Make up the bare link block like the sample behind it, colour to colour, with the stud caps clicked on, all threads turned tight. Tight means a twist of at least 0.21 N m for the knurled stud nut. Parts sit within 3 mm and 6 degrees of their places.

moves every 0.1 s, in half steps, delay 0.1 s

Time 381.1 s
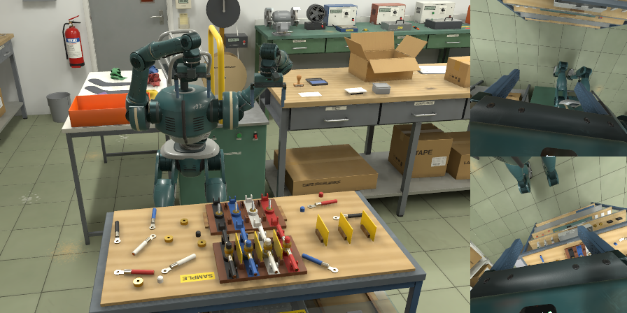C526 R454645673500600500600500504110e398617715 L529656676500600501400500495110e546630743

hold
R500496500 L500496500
R500488500e500488500 L500488500e500488500
R500476500e500474500 L500476500e500474500
R500464500e500462500 L500466500e500464500
R500456500e501460499 L500456500e499458499
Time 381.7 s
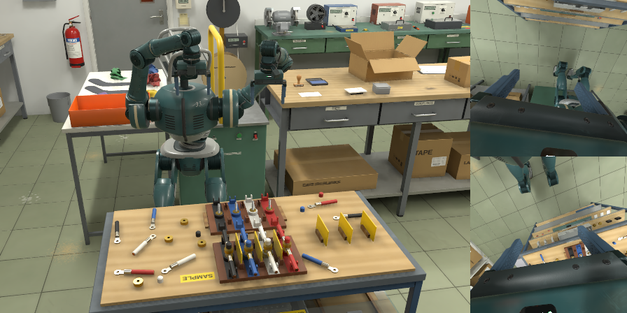C526 R454641673500600500600500504110e398615715 L529652676500600501400500495110e546627743

R500448500e506460497 L500446500e496454499
R500452500e504460499 L500452500e496456499
R500458500e500460500 L500458500e500458500
R500462500e500458500 L500460500e500460500
R500460500e500460500 L500460500e500460500
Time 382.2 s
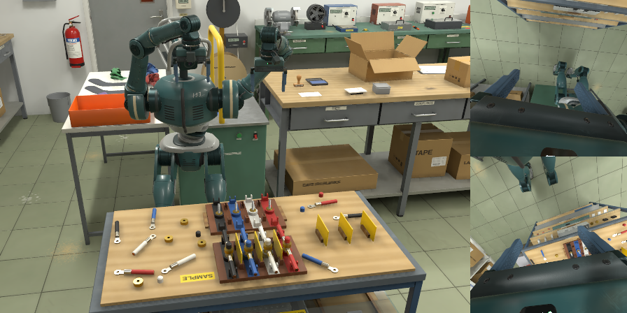C526 R454627673500600500600500504110e399602714 L529638676500600500400500495110e545613742

R500460500e500460500 L500462500e500460500
R500460500e500460500 L500462500e500460500
R500460500e500460500 L500460500e500460500
R500460500e500460500 L500458500e500460500
R500462500e500460500 L500460500e500460500
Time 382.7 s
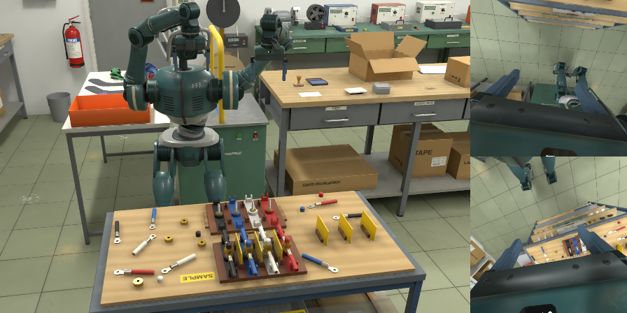C526 R454617673500600500600500504110e399593714 L529628676500600500400500495110e545604742

R500462500e499460499 L500462500e501462501
R500462500e499460499 L500462500e503462500
R500462500e500460500 L500462500e501460501
R500462500e500460500 L500462500e500460500
R500464500e499458501 L500464500e501462501
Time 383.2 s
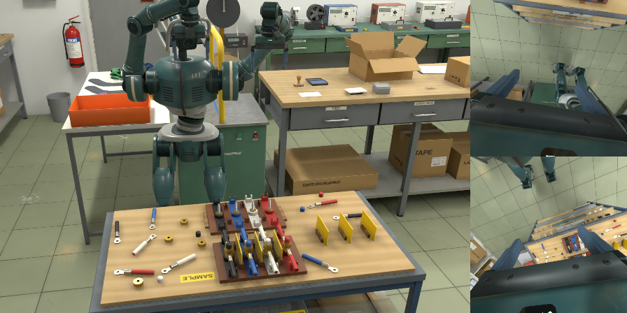C526 R454606673500600500600500504110e399582714 L529617676500600501400500495110e545594742

R500472500e494456503 L500472500e506464503
R500484500e496472501 L500484500e506478503
hold
hold
hold
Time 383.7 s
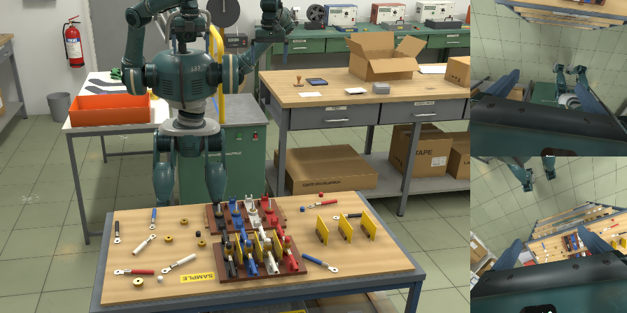C526 R454602673500600500600500504110e398574715 L529612676500600500400500495110e546587743

hold
hold
L500500500 B505499506
B514497517
B525495530
B535494542
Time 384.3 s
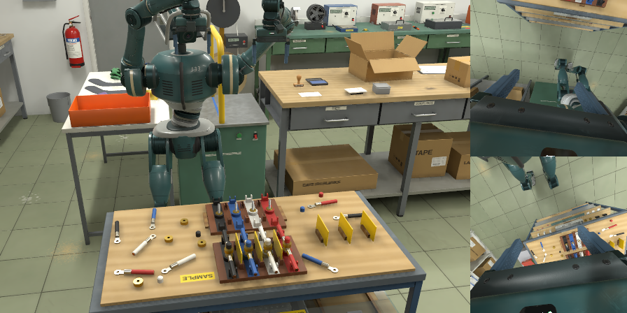C526 R456601670500600500600500508110e398574711 L531612676500600500400500492110e546587742

B544492553
B551491562
B556491568
B560491573
B563491576
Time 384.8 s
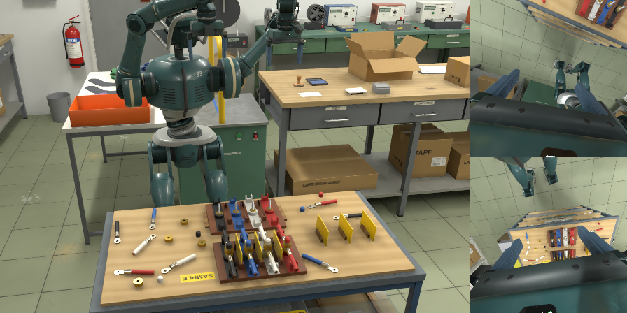C526 R476601648500600500595500532110e410574672 L546612672500600500405500467110e544587740

B562491576
B559491572
B555491567
B550492560
B542493552
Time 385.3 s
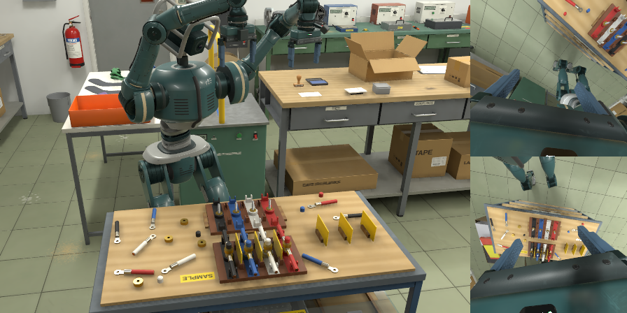C526 R500602631500600500584500554110e428574642 L563612672500600500416500445110e544587738

B533494541
B523496529
B513498515
hold
hold
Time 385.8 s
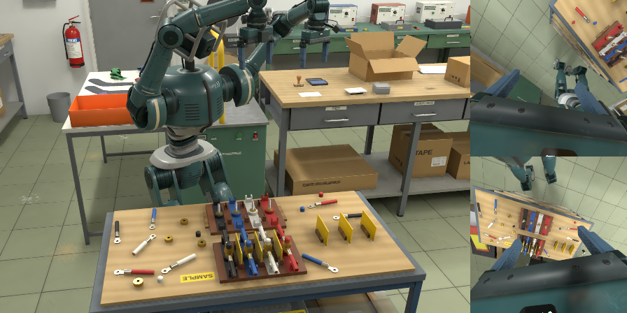C526 R513602626500600500577500564110e443574626 L571612673499600500423500436110e544587737

R499498501
hold
hold
hold
hold
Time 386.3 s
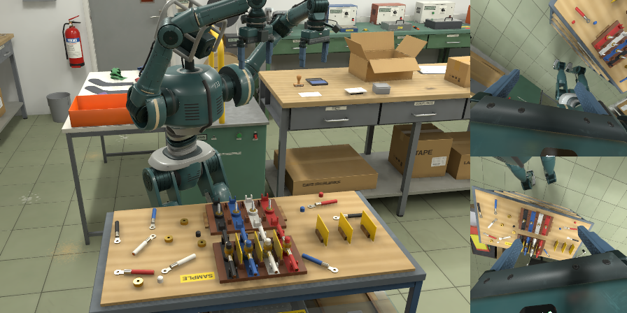C526 R513601626500600500577500563110e443574626 L570612673500600500423500436110e544587737

hold
L501500501
L507502507499500501500
L513504515496502501500
L520508525494502503500e505516524
L524514532492504503500e503520531
L530518538490506504500e508530538
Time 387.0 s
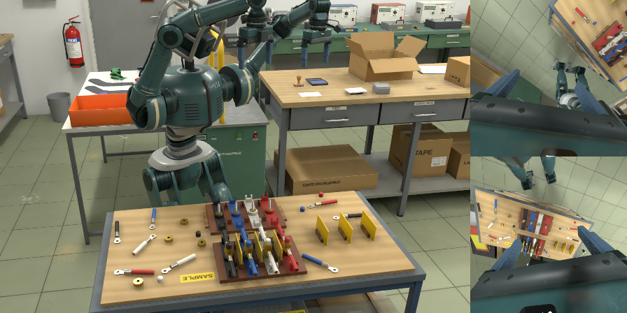C526 R513601626500600500577500563110e443574626 L573613677498600498422497437110e545589740

L535524545489508506500e510538541
L537532548487510504500e513546544
L539542549486512506500e515556545
L539552546485514507500e518564542
L537564542483518509500e520572539
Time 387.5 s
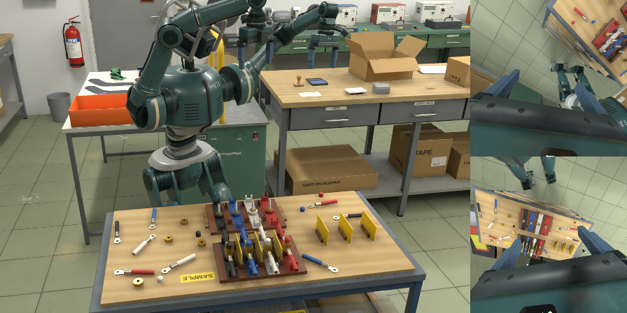C526 R513601626500600500577500563110e443574626 L582621688492599486418486445110e548600751

L534574533482524510500e523580534
L530584521480530509500e526588525
L524592504479534507500e531596514
L517598486479538507500e533598501
L509600465479544505500e535598487
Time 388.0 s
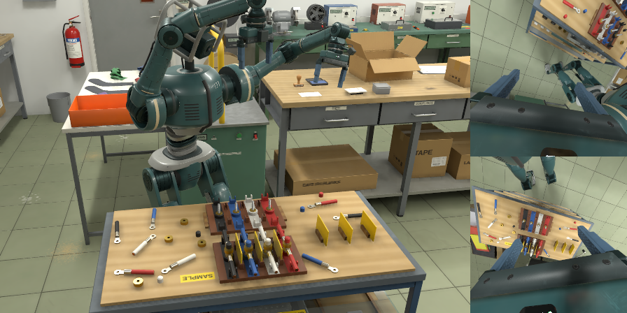C526 R513601626500600500577500564110e443574626 L591645695477593470408469475110e557629759

L498598445477550503500e536596471
Re500502500 L488592424476554502500e538590456
L478586408476556499500e537584442
L472576391477558495500e537576425
L470574382480554495500e534564413
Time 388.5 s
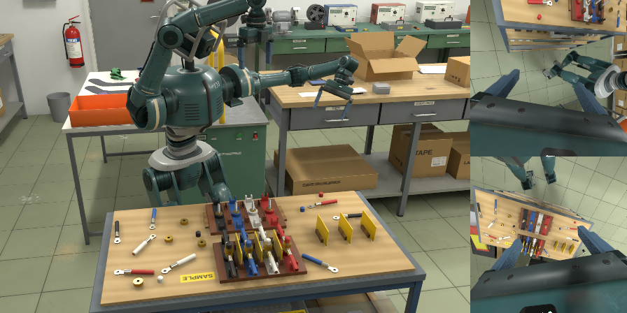C526 R513601626500600500577500563110e443574626 L589668679460585466409467523110e565649750

L474568380484546493500e531546405
L480562386490536493500e526532405
L480554391496530490500e521512409
L477548397497530486500e517500411
L478542403498530482500e513494409
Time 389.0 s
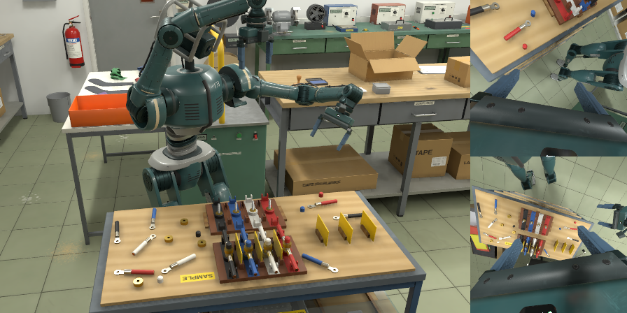C526 R513601626500600500577500563110e443574626 L582686647453585475425477562110e573660724

L478534408501530479500e507486412
L479526415504530476500e503476417
L483520425502528475500e500470422
L489514434504526473500e495472431
L494510441502526472500e493466435
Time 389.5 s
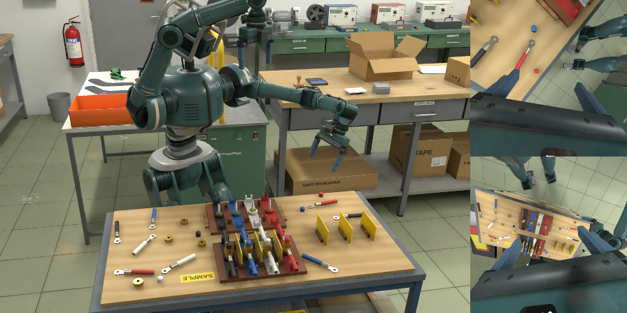C526 R513601626500600500577500563110e443574626 L576695623466593489443489582110e575656700

L495504448504524473500e491464444
L499500455502520475500e489468451
L504496462503518477500e490468456
L504494467503516480500e488474466
L504494476504514482500e490478470
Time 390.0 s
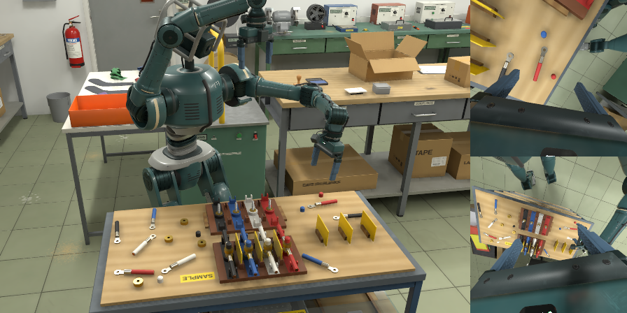C526 R513601626500600500577500563110e443574626 L576696609488599498461497592110e572647685

L504494482501510484500e494482480
L504496487500506489500e496488487
L503496491500504494500e496490490
hold
hold
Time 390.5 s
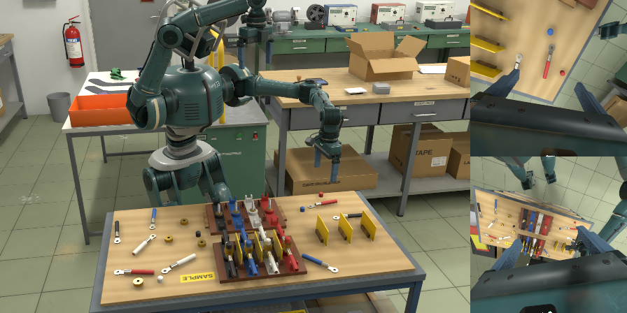C526 R513601626500600500577500563110e443574626 L577694604500600500469500595110e570642679

hold
hold
hold
R500500497500502500500
R500502486501504499500
R498502470504510499500e493498470
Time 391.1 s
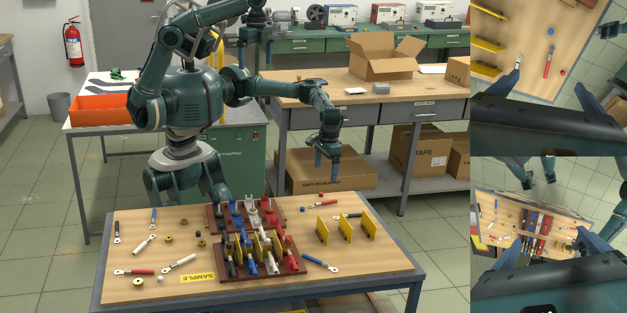C526 R513601625501600500578499562110e443574625 L577694604500600500469500595110e570642679

R497504452506516497500e491502455
R496508435507522496500e487508442
R493516421510528496500e485516429
R492522405511534497500e483524420
R487532390511540497500e476532410
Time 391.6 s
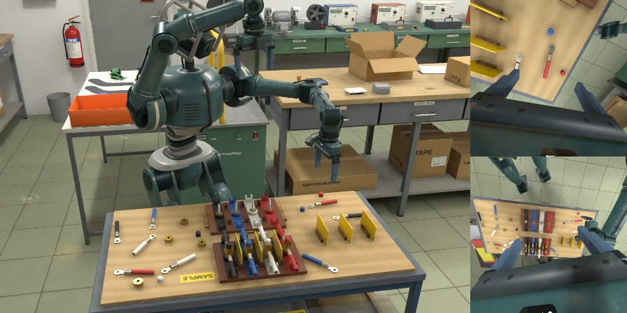C526 R511605606505600508590493543110e439578608 L577694604500600500469500595110e570642679

R481544376513544496500e469540403
R474558366514550497500e462552399
R467570359513556498500e456564399
R457586355511560500500e449576400
R443600352513564501500e439586407
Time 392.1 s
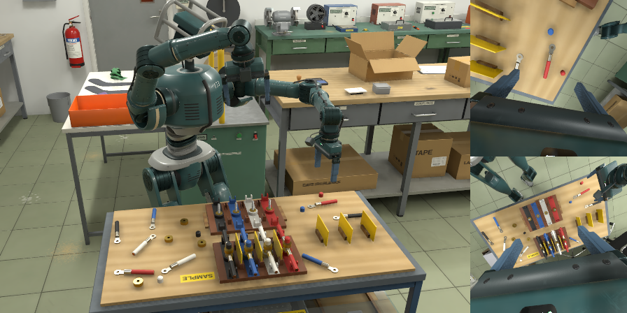C526 R505619573512598515599488499110e432589586 L577694604500600500469500595110e570642679

R432610355511568503500e435590420
R418618361510570507500e428594433
R404624370509572508500e423594444
R391628380506572511500e419592460
R378626393502570513500e418586473
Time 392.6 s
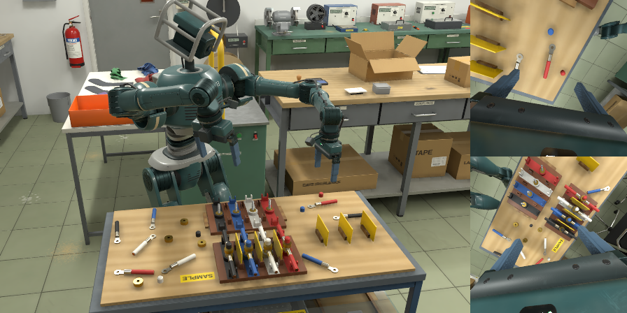C526 R483651535518597515578496437110e413614565 L577694604500600500469500595110e570642679

R372620408500566514500e415578487
R367610424499564516500e418570498
R369598439497560517500e428558505
R372584454496552516500e429548512
R382570463496546516500e439536516
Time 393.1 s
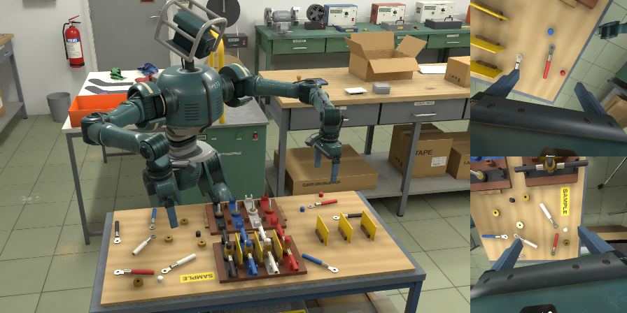C526 R448681513511599506528503404110e391634563 L577695604500600500469500595110e570642679

R395556473495540514500e446530518
R412542481496530513500e458526515
R436528488496522510500
R458518495496516507500
R480508497
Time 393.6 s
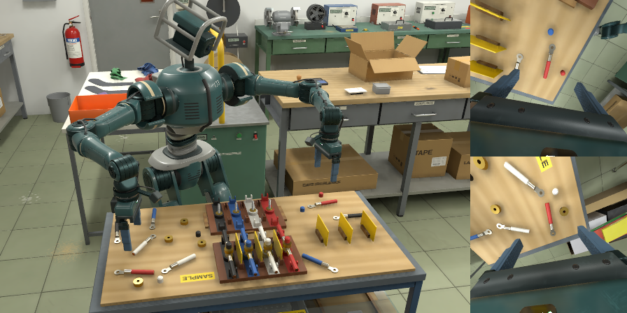C526 R424694508501600500497500400110e378642566 L577694604500600500469500595110e570641679

hold
hold
hold
R501526501500500500460
R501558501500500500460
R500590500501500501460
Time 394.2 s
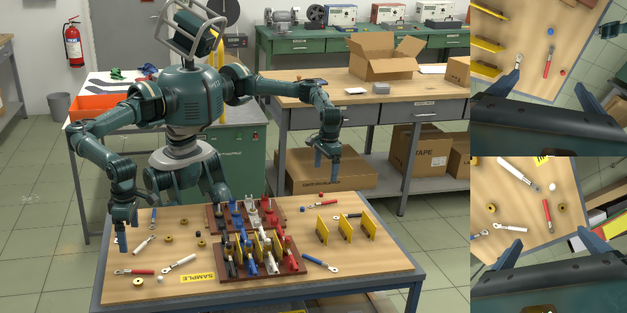C526 R422696508500600500496500400105e376643567 L577694604500600500469500595110e570642679

R500604500500500500460
R500586503500498500460
R499554501500500500460
R500524500500500500460
R500506500500500500466
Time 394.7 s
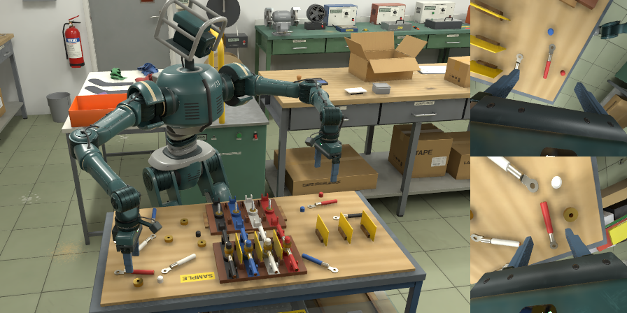C526 R422718508499600500496500400060e378649567 L577694604500600500469500595110e570642679

hold
hold
hold
hold
R503512497
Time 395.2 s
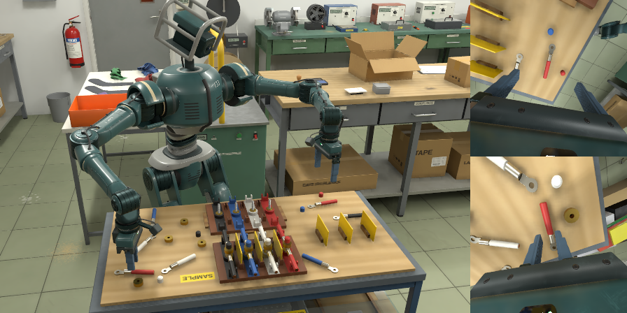C526 R422719508499600500496500400026e378649567 L577694604500600500469500595110e570642679

R503524494
R504530496
R501526499499500499500
R500516500
R500508500500500500482
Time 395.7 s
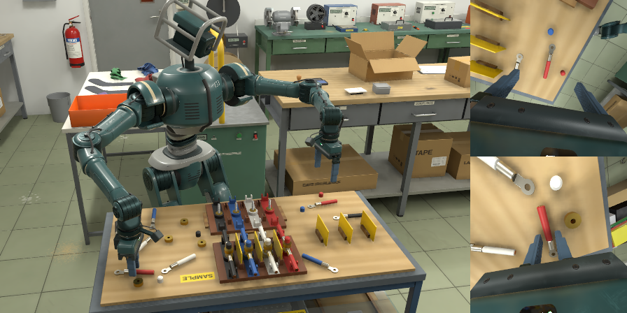C526 R423724507500600500496500400026e380651566 L577694604500600500469500595110e570642679

hold
hold
hold
hold
hold
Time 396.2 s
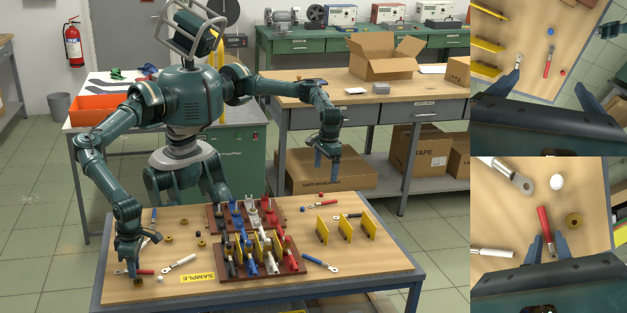C526 R423725507500600500496500400026e381652566 L577694604500600500469500595110e570642679

hold
hold
R501498501
R509482506500504500500
R521464512500508500500
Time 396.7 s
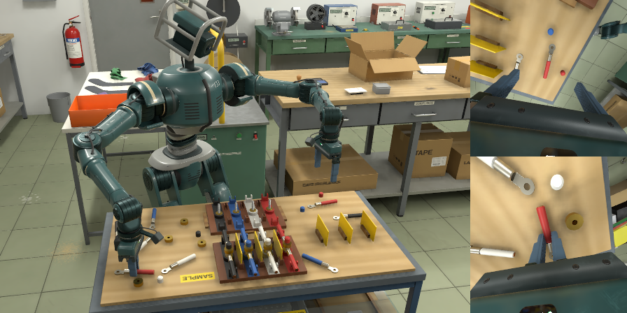C526 R423725507500600500496500400013e381652566 L577694604500600500469500595110e570642679

R553460532499520499500
R583466553500530500500
R600468561500536500500e525488488
R603470564500538500500e538490484
R604470565500538500500e542492485 L500500500
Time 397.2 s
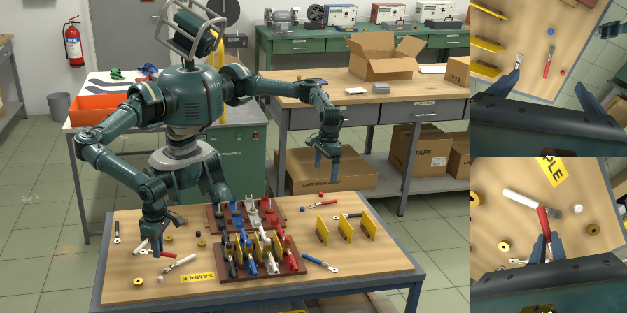C526 R442715519500600500472500404013e383649565 L577695604500600500469500595110e570642679

R604470565501538499500e552492484
R604472565501540499500
R603472564500540500500
R604472565500538500500
R604476565500538500500
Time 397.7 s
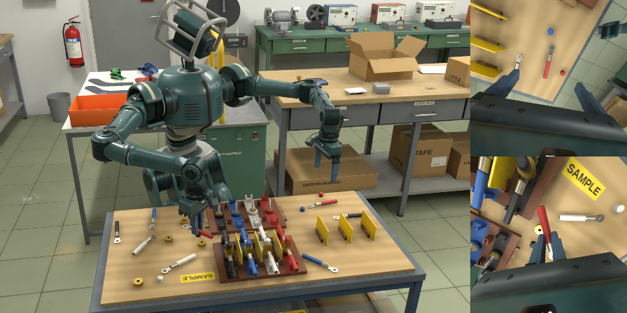C526 R470707537500600500440500420013e397647561 L577694604500600500469500595110e570642679

R604484565500540500500
R606490567501540499500
R606498567501540499500e595498509
R606502567500540500500e601496517
R606502567499540499500 Le500504500
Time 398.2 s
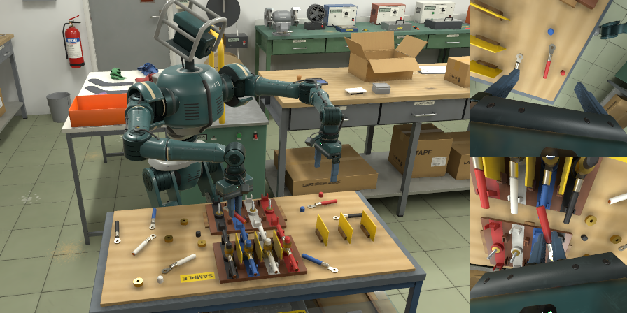C526 R499704555500600501415500447013e422646560 L577694604500600500469500595110e570642679

R606504567499540499500
R598504562500536500500
R591500555499532499500
R564502540499524499500
R538502524500516500500
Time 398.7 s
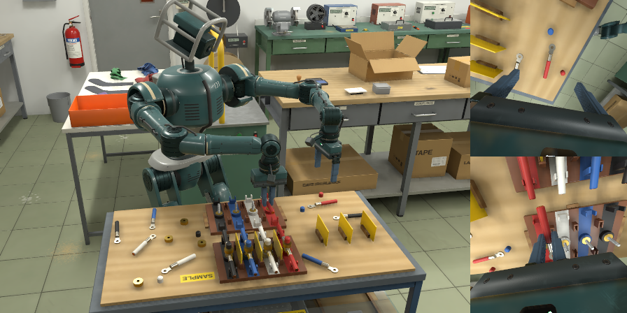C526 R525705571500600500402500478013e449648570 L577694604500600500469500595110e570642679

R517500511
hold
hold
hold
R500510497
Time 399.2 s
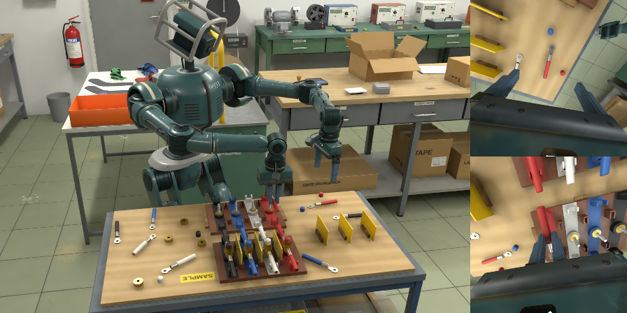C526 R529705574500600500401500483013e454648573 L577694604500600500469500595110e570642679

R499522496
R499534499
R499540499
R500544500
R500540500
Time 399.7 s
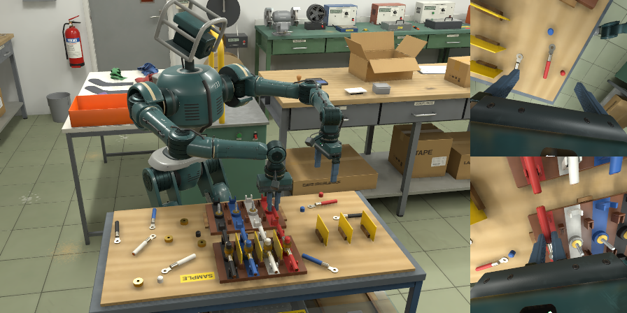C526 R529714573500600501401500483013e454653574 L577694604500600500469500595110e570642679

R500524500
hold
hold
hold
R500500500500502500510 L499528499500500500460
R500496500500500500508 L500558497500500500460
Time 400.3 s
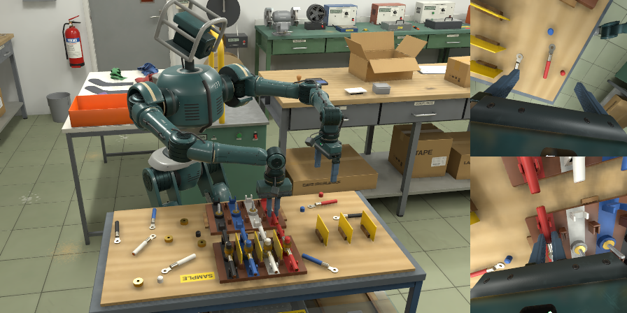C526 R529718573500600500401500483013e454654574 L577694604500600500469500595110e570642679

R500478500 L499590496500500500460
R497460497500498500503 L499604496500500500460
R486464489500488500500 L497586497500502500460
R470476476500474500500 L500554497500500500460e494518492
R437486453500450500500 L500526497500500500460
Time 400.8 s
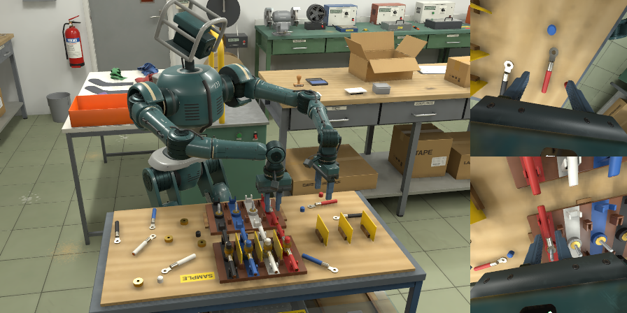C526 R527711572500600500402500479026e452651573 L577716604500600500469500595069e569653678

R410494432500430500500 L499506499500500500466
R396500421501418501500
R393500421501412501500 L500498500
R393500421500412500500e403486473
R394502419500412500500e406486481
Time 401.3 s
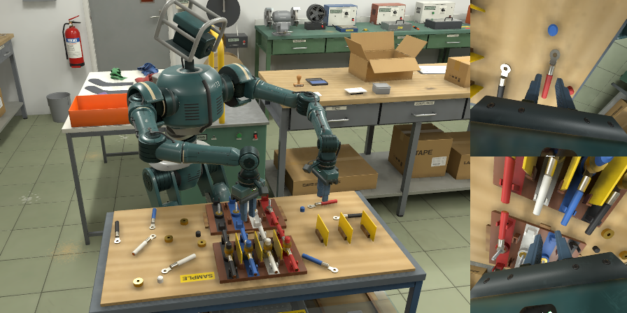C526 R504710555500600500434500425026e430649562 L577719603500600500469500595026e568653677

R393508418501412501500e412498490
R393514421501412501500
R396520421500414500500
R397528422500416500500
R401532426500420500500
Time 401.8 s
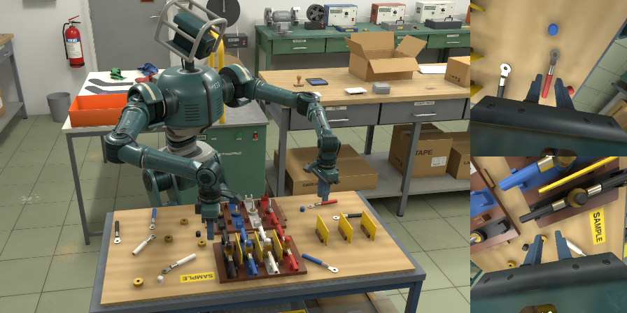C526 R472713530500600500517500402026e402649560 L577719603500600500469500595026e568654677

R411532433500426500500
R436526451500446500500
R460516469499466501500
R481506488499482501500
R494502497
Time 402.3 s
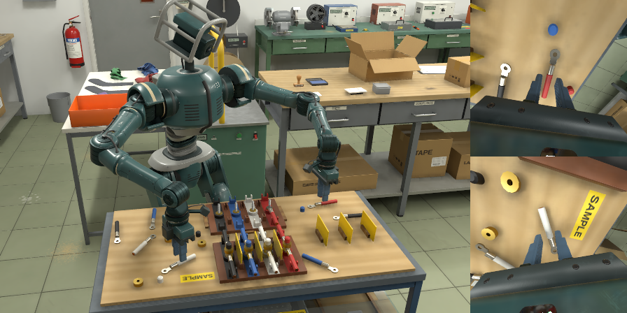C526 R455719517500600500562500421026e395651561 L577719603500600500469500595026e568654677

hold
hold
R504518499
R504534499
R501530499
